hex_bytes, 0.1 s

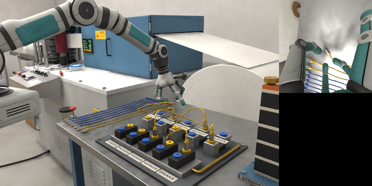R 148 344 1118, 25 97 2, -97 25 -5, 41, tips 0 -29 133, 112 -36 129, 17 23 133, -17 23 133, -113 -37 129. Base. Camera 1189, -1 26 97, 100 3 0

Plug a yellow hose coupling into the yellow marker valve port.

80482388880C8077FEBD1800800800800800800800800800800800800800800800800800800
